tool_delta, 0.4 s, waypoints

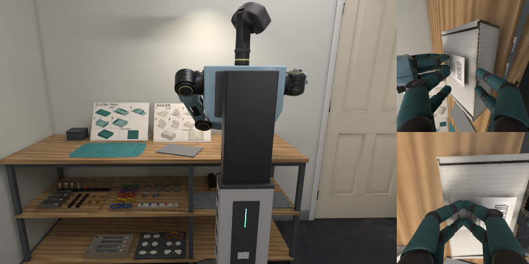R 322 419 1520, 0 100 0, 6 0 -100, 0, tips 19 -4 130, 19 7 131, -19 7 131, -19 -4 130. L 323 397 1400, -5 64 77, 4 77 -63, 44, tips 19 30 131, 19 -30 131, -19 -30 131, -19 31 131. Base. Camera 514, 0 25 97, 100 -1 0

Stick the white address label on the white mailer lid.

R502531504500500500501t500508496i500485493m500487494r500512494 L459500486490500500501t500500500i500500500m500500500r500500500 B500500500
